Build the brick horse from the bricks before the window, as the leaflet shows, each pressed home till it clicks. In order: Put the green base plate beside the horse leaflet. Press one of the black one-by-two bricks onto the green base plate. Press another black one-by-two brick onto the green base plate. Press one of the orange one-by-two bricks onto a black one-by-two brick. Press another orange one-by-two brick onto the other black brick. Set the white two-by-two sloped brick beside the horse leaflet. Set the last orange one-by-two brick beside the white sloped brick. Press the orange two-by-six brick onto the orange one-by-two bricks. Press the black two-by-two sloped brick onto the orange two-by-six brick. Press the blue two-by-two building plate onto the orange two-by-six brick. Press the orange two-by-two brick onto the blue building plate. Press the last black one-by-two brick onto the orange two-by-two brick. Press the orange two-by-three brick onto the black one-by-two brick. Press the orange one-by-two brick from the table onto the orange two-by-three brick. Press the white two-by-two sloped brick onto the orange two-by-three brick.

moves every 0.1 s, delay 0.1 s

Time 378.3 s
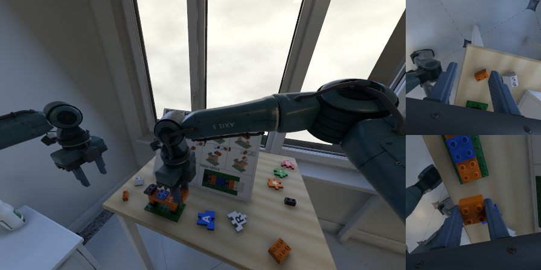C528 R481586318501600499538500593031e553519302 L413583330500600500534500594046e374538268

R481513512
R494515506
R500511503
R501507501500500500500
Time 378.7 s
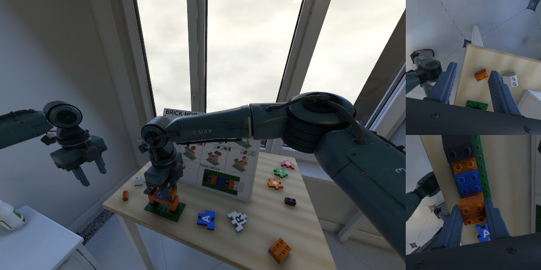C528 R476591321500600500535500594031e547523303 L413583330500600500534500594046e373538268

R500503501
hold
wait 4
R501500500500499500500
hold
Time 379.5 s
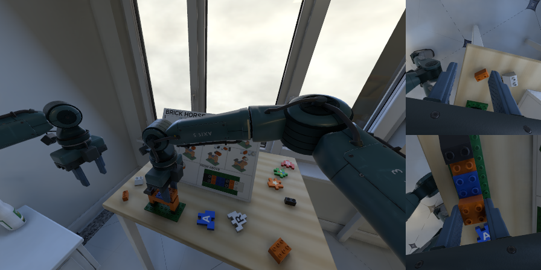C528 R476592321500600500534500594031e547523303 L413583330500600500534500594046e374538268

R500500500
hold
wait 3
R500501500499500499500
R500503500
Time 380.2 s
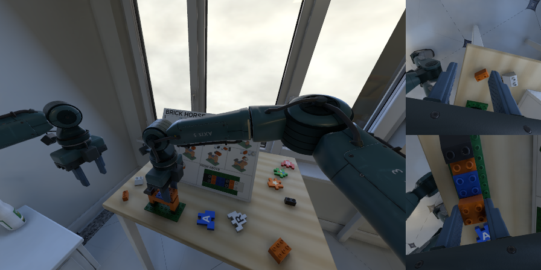C528 R476592321500600500534500594031e547524303 L413583330500600500534500594046e373538268

R500506499
R500510499
R500512500
R500514500
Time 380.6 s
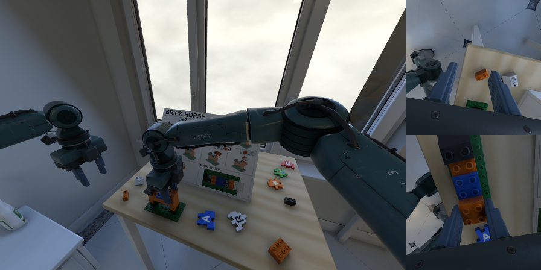C528 R476594322500600499534500594031e546525304 L413583330500600500534500594046e373538268

R500514500
hold
R500513500
R500507500
R500501500
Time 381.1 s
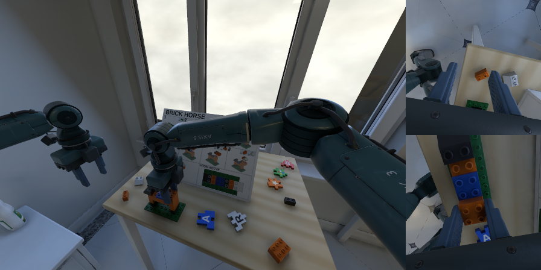C528 R476594321500600499534501594031e547525304 L413583330500600500534500594046e373538268

R500500500
hold
hold
hold
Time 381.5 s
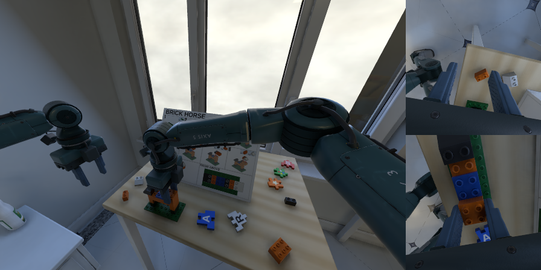C528 R476594321500600499534501594031e547525303 L413583330500600500534500594046e374538268

hold
hold
R501500499
hold
R501501500
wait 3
R500500500500500500510
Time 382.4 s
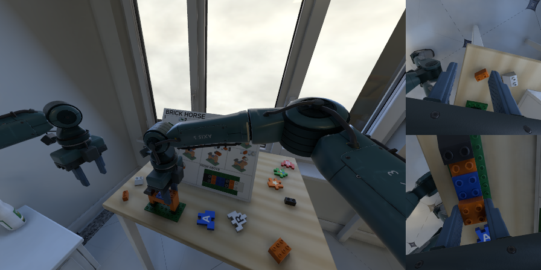C528 R477594321500600499534501594031e547525304 L413583330500600500534500594046e374538268

hold
hold
hold
R500497500
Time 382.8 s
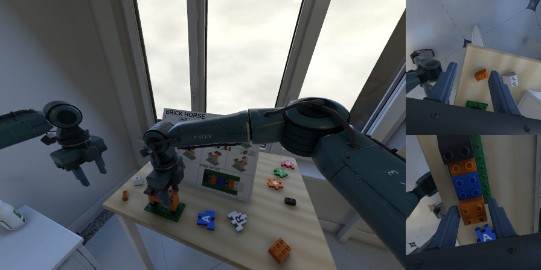C528 R477594321500600499534501594041e547525304 L413583330500600500534500594046e374538268

R500486500
R504477500500502500505
R515477501500507500500
R528482502500512500500
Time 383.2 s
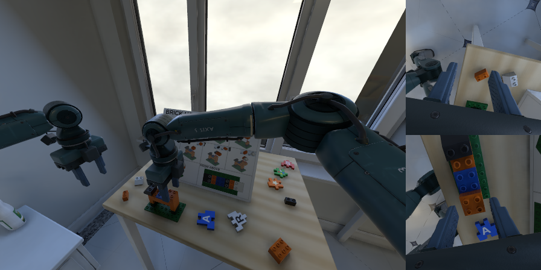C528 R479586321500600499538501593046e550521303 L413583330500600500534500594046e374538268

R543489502500518500500
R554494502499522500500
R561498502499524500500e555489491
R562500502500525500500
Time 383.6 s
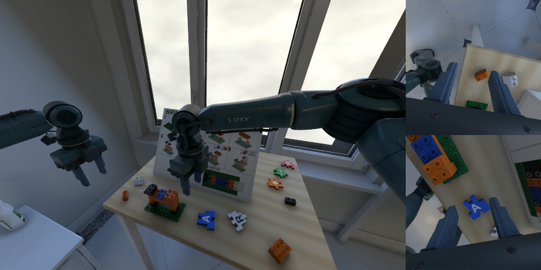C528 R500583322500600499563501578046e570516300 L413583330500600500534500594046e373538268

R563500502500526499500
R563500503500526499500
R563500503500525500500
R563500503500525500500
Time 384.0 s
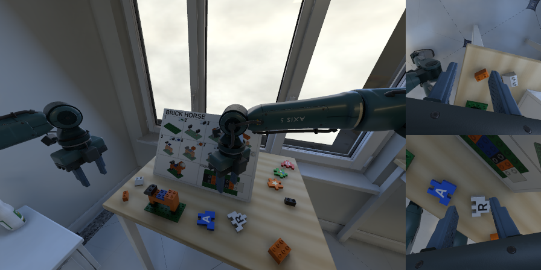C528 R530584323499600500589501545046e593515292 L413583330500600500534500594046e373538268

R563500503500525499500e544502470
R562500503500525499500e541503468
R562500502500525500500e538506467
R562501502500524500500
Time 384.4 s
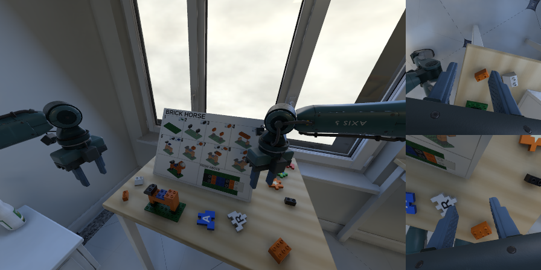C528 R553583323499600500599501514046e611517278 L413583330500600500534500594046e373538268

R561507502500524499500
R554514503500523499500
R541525502500521499500
R526532501500517499500
